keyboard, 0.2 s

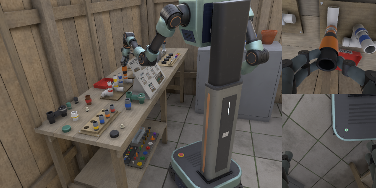R 573 832 1392, 0 100 0, -92 0 -39, 126, tips 0 -75 146, 12 74 147, -12 74 147. L -180 492 1604, -28 94 18, -36 7 -93, 24, tips 0 19 143, 12 -22 146, -12 -22 146. Base. Camera 1451, -3 43 90, 100 8 0

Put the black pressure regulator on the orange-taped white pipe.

R> w1 L> a1 r6 w1 x15
